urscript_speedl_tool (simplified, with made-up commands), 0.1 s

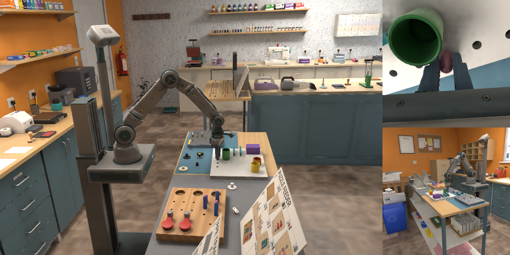R 124 768 1622, 0 100 0, -38 0 -93, 16. Base. Camera 814, -1 34 94, 100 4 0

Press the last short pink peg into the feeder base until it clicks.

speedl(in_tool([0.000, 0.000, 0.000, 0.00, 0.00, 0.00]), a=5)
rq_move(233)
set_base([0.000, 0.000, 0.00])
